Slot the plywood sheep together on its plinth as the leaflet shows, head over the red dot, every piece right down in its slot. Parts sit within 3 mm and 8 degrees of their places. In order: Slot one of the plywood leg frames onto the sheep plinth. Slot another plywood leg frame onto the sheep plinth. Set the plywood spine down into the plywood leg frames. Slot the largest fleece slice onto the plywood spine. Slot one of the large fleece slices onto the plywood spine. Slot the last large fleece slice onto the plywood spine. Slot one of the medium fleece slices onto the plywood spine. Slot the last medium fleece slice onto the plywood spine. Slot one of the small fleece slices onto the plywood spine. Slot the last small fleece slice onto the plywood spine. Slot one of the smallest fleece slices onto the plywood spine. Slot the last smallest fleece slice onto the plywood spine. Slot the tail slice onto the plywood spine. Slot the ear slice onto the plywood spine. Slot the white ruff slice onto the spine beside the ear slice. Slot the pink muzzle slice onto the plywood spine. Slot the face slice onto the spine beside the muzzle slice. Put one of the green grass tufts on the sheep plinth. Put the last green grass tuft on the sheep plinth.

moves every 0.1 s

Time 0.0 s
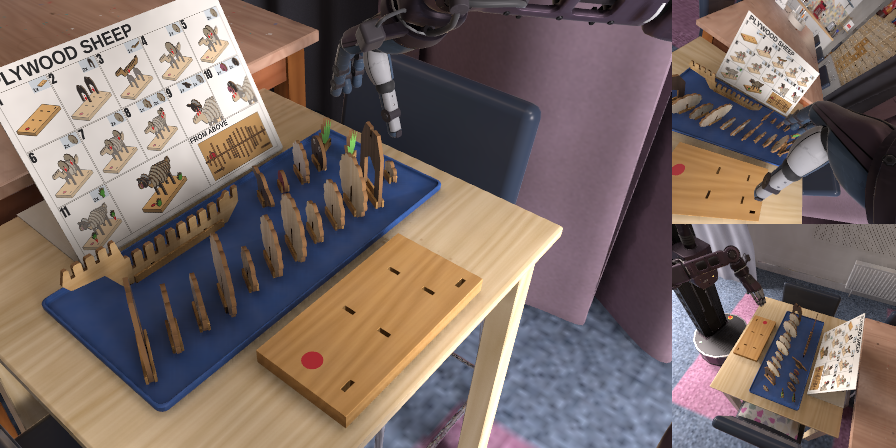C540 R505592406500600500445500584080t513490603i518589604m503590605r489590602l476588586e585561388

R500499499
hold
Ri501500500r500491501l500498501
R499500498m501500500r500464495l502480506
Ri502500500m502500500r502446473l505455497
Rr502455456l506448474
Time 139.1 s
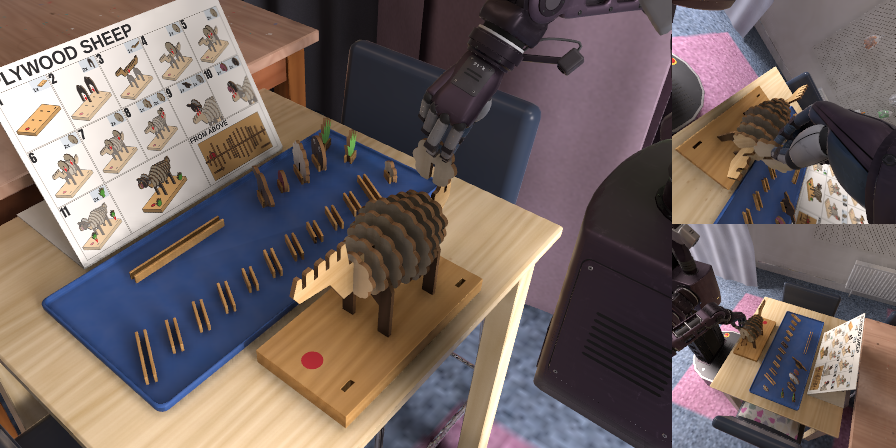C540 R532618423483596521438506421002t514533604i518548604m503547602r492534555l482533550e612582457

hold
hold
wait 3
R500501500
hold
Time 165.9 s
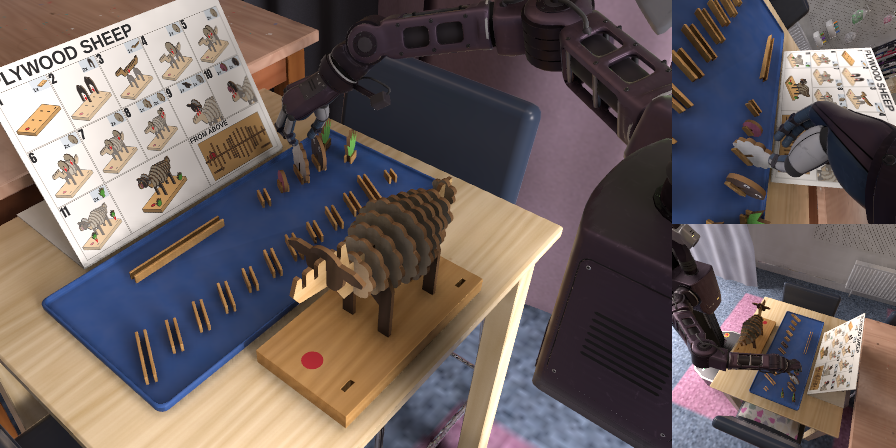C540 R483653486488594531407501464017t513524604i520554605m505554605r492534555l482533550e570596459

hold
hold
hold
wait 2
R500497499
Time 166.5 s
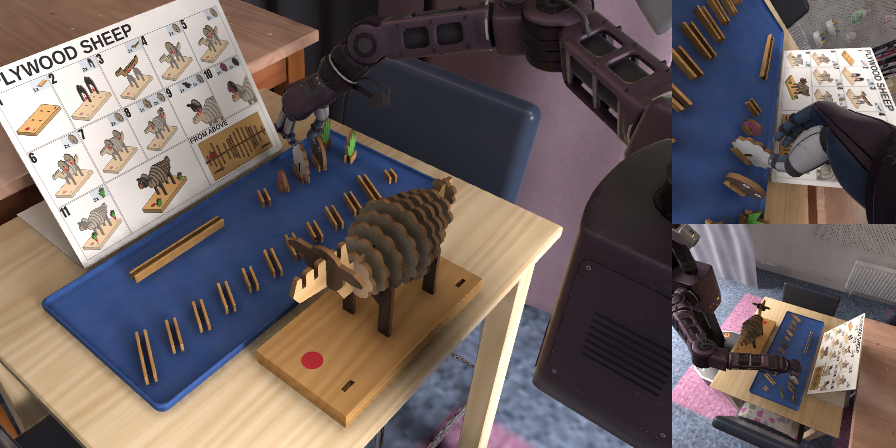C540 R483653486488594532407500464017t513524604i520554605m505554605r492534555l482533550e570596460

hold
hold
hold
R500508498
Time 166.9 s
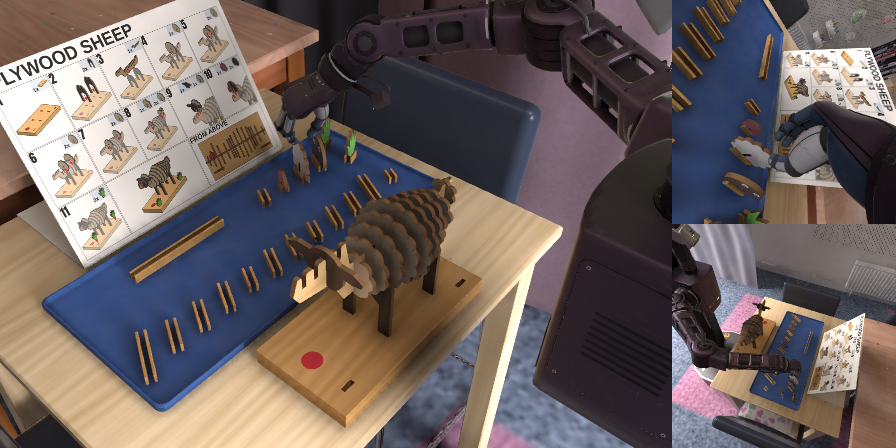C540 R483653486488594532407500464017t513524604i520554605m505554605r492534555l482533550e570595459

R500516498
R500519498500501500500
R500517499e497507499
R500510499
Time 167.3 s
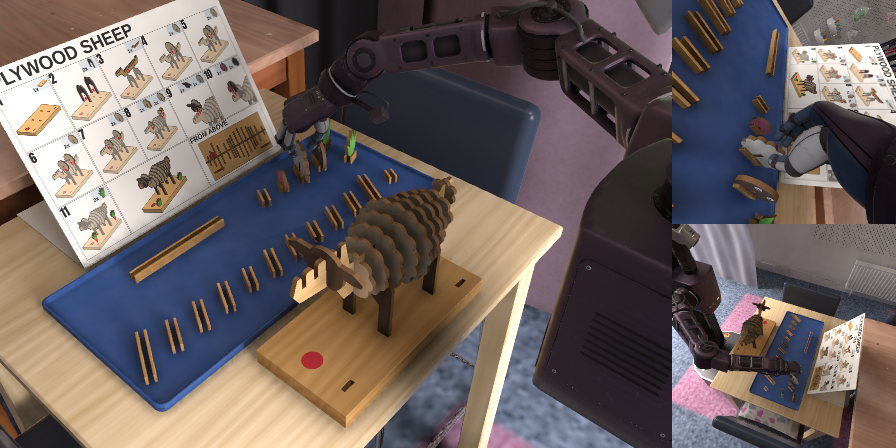C540 R483660486488594532407500464017t513524604i520554605m505554605r492534555l482533550e569599459

hold
R500500498
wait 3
Rt499503501i499498500m499498500
Rt499505500i498495499m499495498
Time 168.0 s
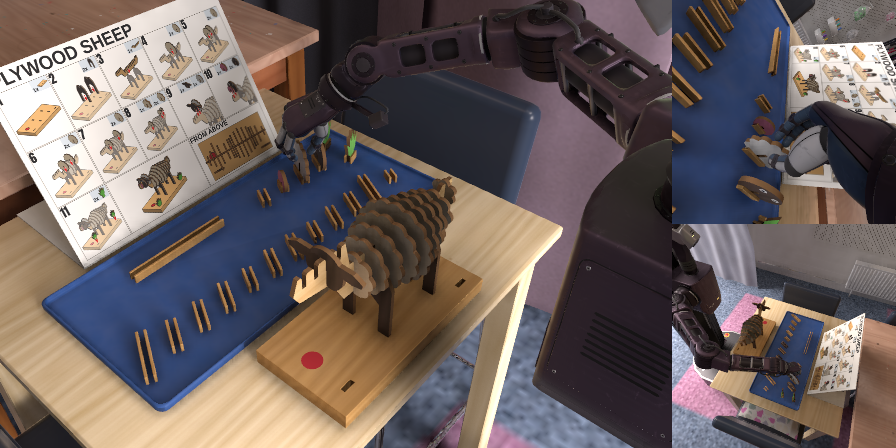C540 R483661486488594532407500464017t513524604i520554605m505554605r492534555l482533550e568599459

Rt499505500
Rt501508499i499495499m499495498
Rt501507499i500495499m499496498
Rt501508498i500495498m500496497
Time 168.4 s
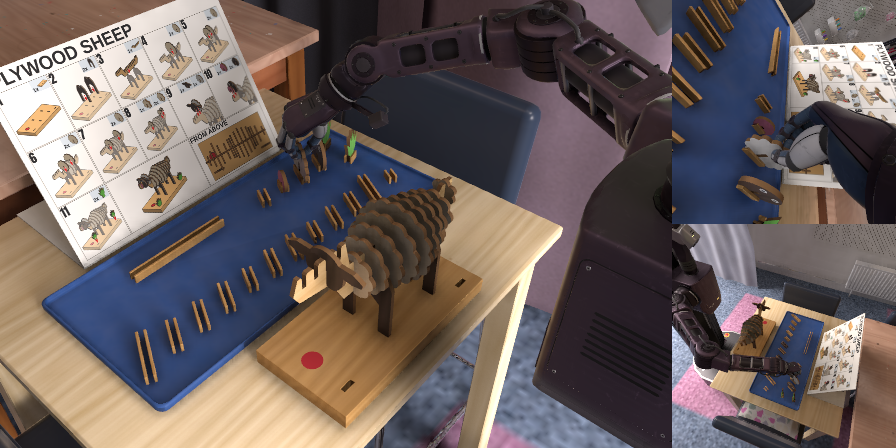C540 R483661486488594532407500464004t513531604i518548604m503548603r492534555l482533550e568599459

Rt501509497i499495498m500496497
Rt501510497m500496498
Rm500496498
Rt502509497
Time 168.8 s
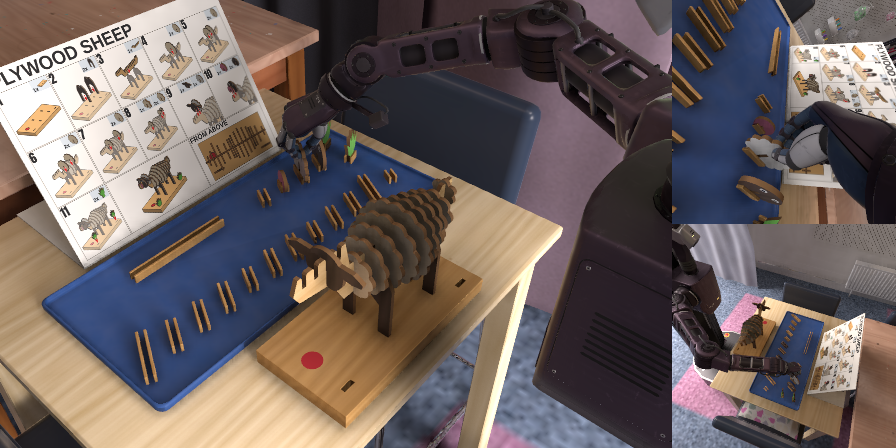C540 R483661486488594532407500464002t513533604i517547604m503547602r492534555l482533550e568599459

hold
hold
R500487498
R501475495500499501500
R503468481501497500500
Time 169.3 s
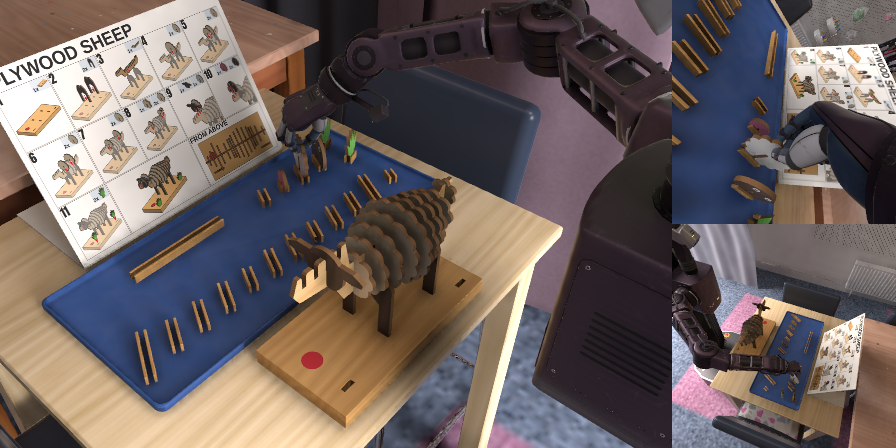C540 R483656485488594532407500464002t513533604i517547604m503547601r492534555l482533550e570597460

R506468465501495499500e515471501
R508470454500493499500e515467499
R509472449500492499500
R509474448500492499500
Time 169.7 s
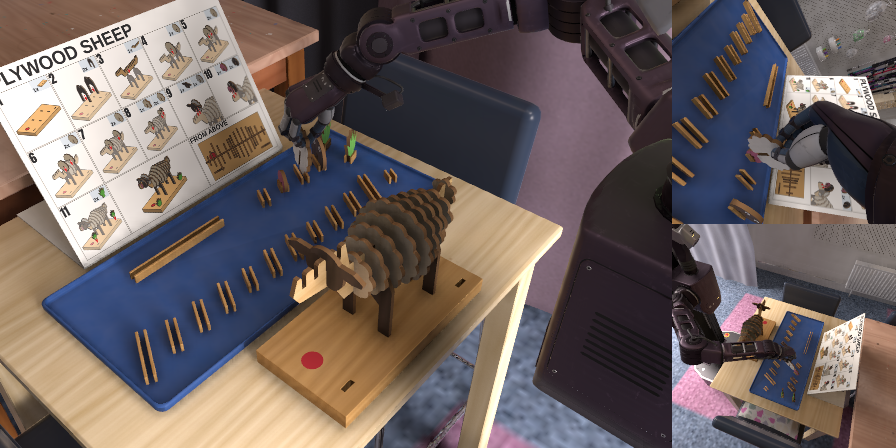C540 R486644468485594532410501456002t513533604i517548604m503547601r492534555l482533550e576584459

R509474449500492499500
R508474448500492499500
R508474447500492499500e504474492
R508474447500491499500e502473490
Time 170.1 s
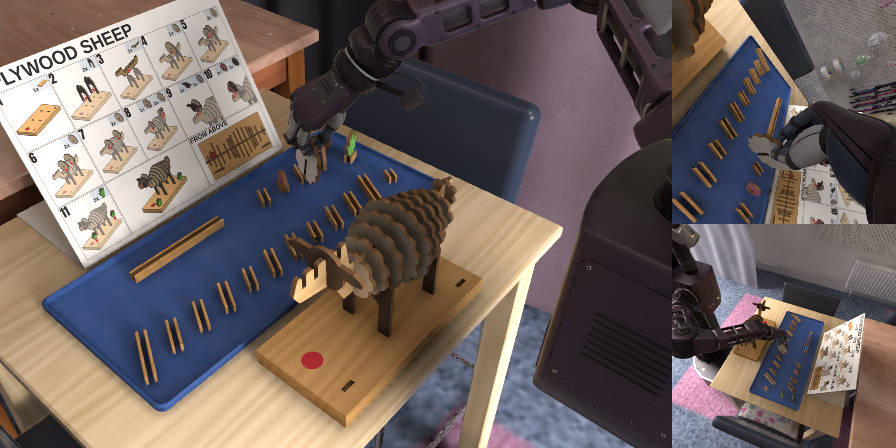C540 R490632445482594530417502445002t514533604i517548604m503546601r492534555l482533550e579570455

R508474448500491499500
R509474448500492498500
R509474447500492499500
R508474448500492499500
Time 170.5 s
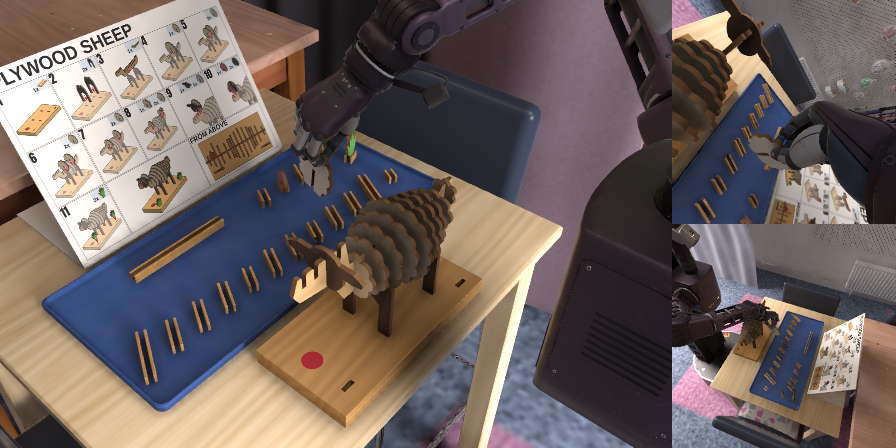C540 R493623426481594529423504436002t514533604i517548604m503546601r492534555l482533550e579563452

R508474448500492499500e494476484
R508474448500492499500
R508475448501492499500
R508477450500492499500
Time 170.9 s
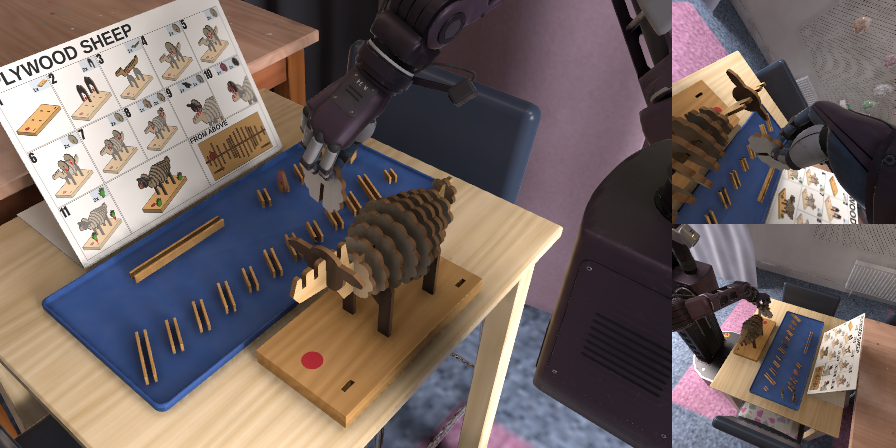C540 R497612405478594528431505428002t514533604i517548604m503546601r492534555l482533550e576553445

R508480452500492499500e490481481
R506491461500494499500e490485483
R504502473500496499500e491491488
R502505487e495497495
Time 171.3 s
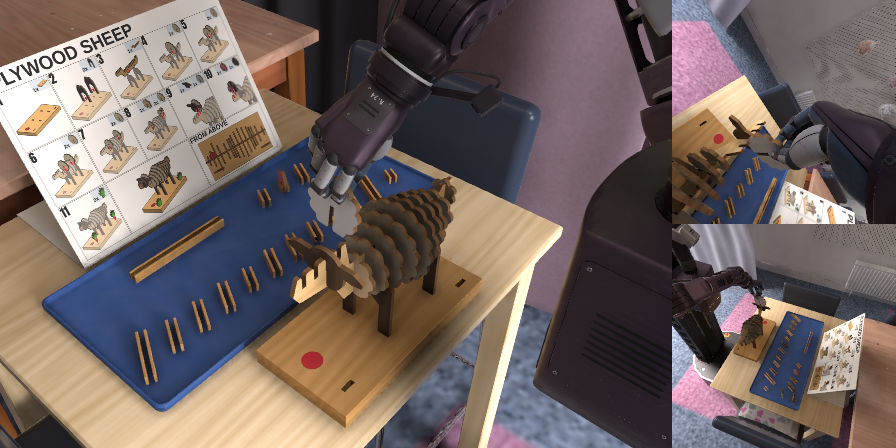C540 R500608389477594527437507422002t514533604i517548604m503546601r492534555l482533550e572547438

Re498499499
R500501499500499500500
hold
hold
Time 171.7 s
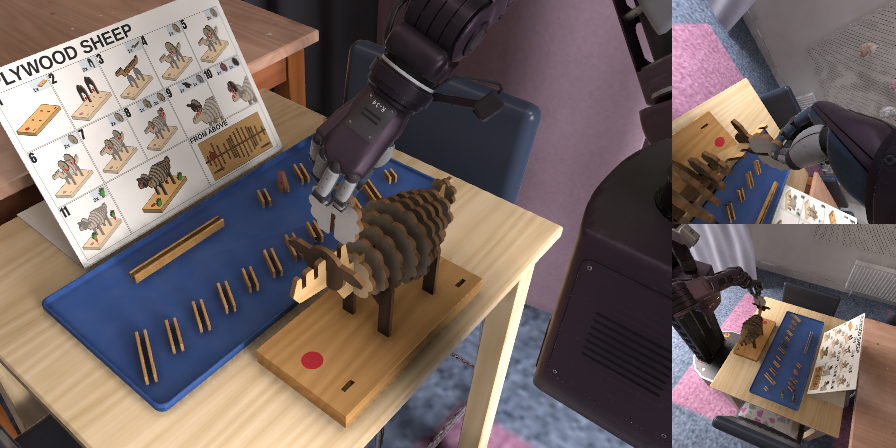C540 R500608388477594526438507422002t514533604i517548604m503546601r492534555l482533550e571547438

R499500499499498496500
R499500499498497493500
R498504500499498494500
R499508499500499497500
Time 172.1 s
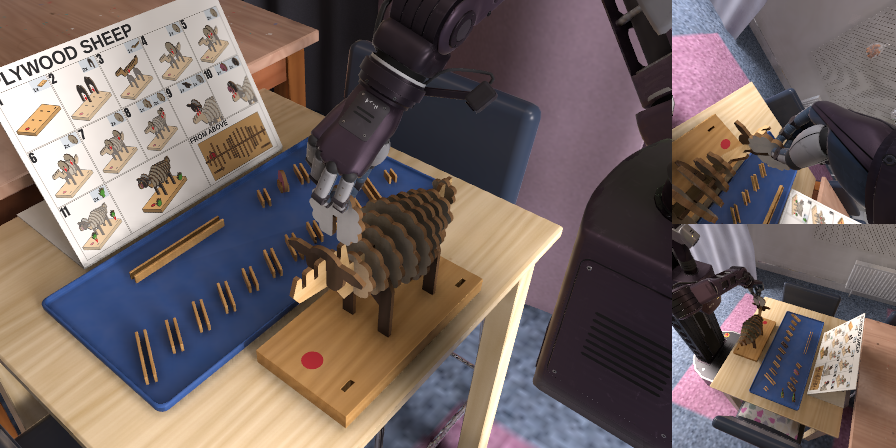C540 R500610388483596524441510420002t514533604i517548604m503546601r492534555l482533550e568550439

R500513498
R500517498
R500520500e495501498
R500521499e495500497
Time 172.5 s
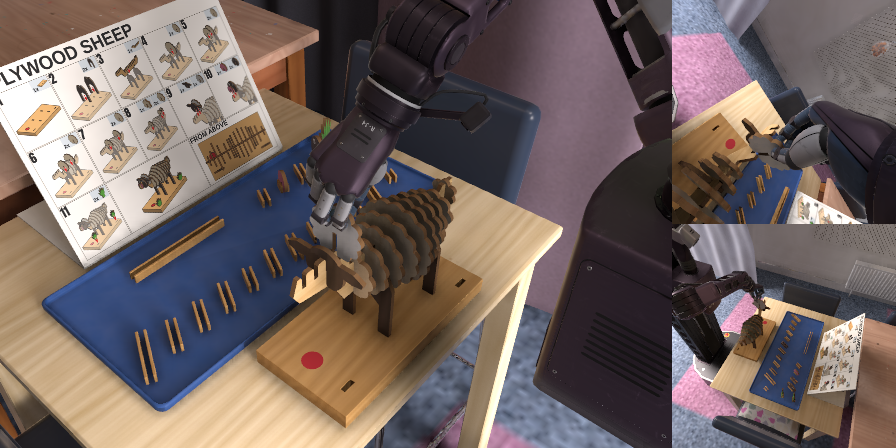C540 R500616388484596524441510420002t514533604i517548604m503546601r492534555l482533550e566551439

R500520499e494501498
R500518499e493502498
R500515499e494501498
R500511499e495501498
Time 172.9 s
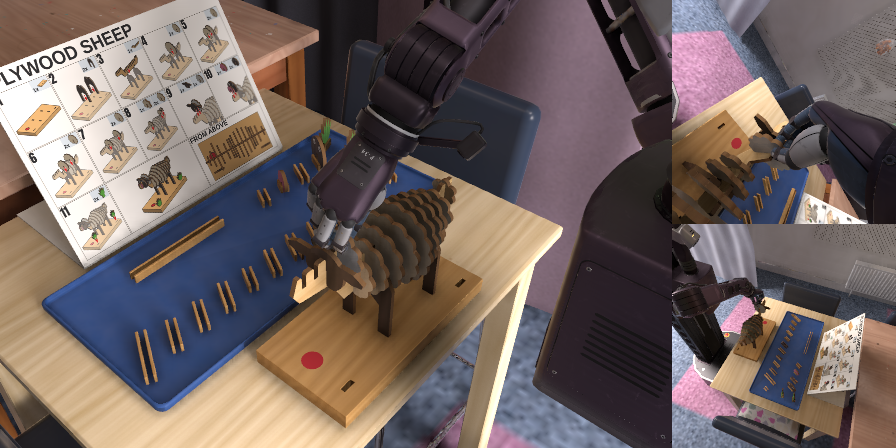C540 R500624388483596524441510420002t514533604i517548604m503546601r492534555l482533550e563551438

R500506499
hold
hold
hold
Rt500507498i500497499m500498499
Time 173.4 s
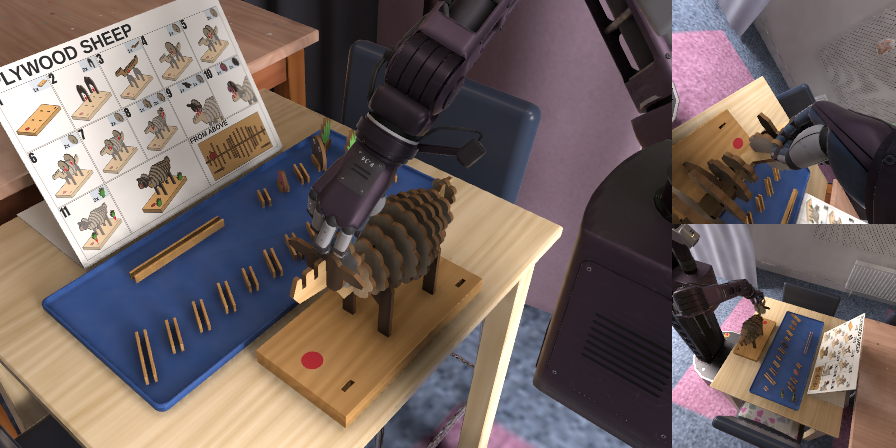C540 R500625388483596524441510420002t514533604i517548604m503546601r492534555l482533550e563551438

Rt500502500i500499500m500499500
Rt500499500i500501500m500501500
Rt500497500i500503500m500503500
R499498499i500503500m500503500
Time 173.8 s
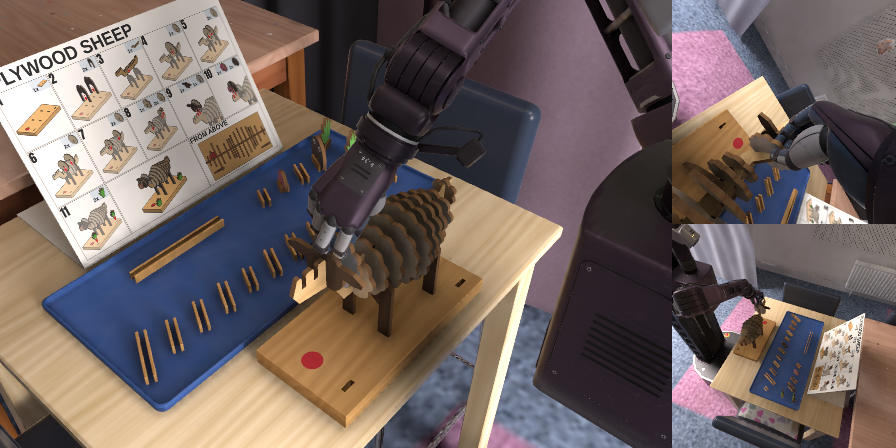C540 R500625388483596524441510420005t514530604i517550604m503547601r492534555l482533550e563551438

R499495498
R500486497t500496500i500500501m500502501
R500480500t500496500i501500501m501501502
R496487516499503500500t499496500i501501501m501502503
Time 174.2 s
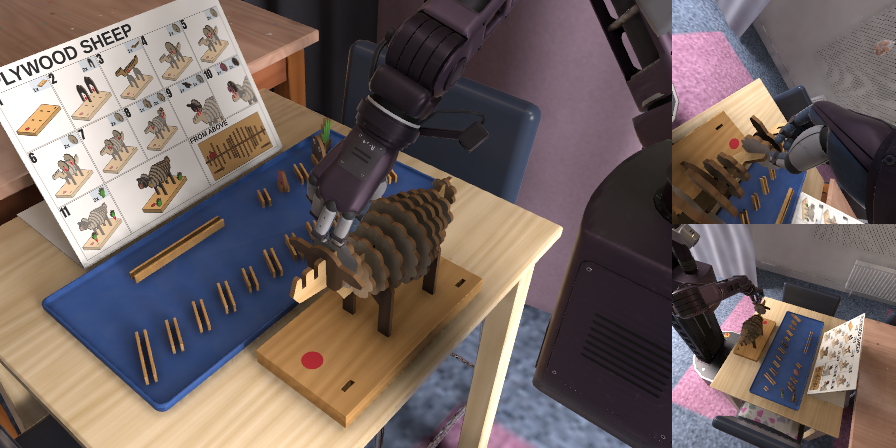C540 R500619389483596524441510420011t514527604i518551605m504550602r492534555l482533550e565551439

R491500534498506500500i502503500m501503503e512513517
R487511546498508500500t499498500m501503502
R486518549498509500500i501502500m501503501
R486521549498509500500
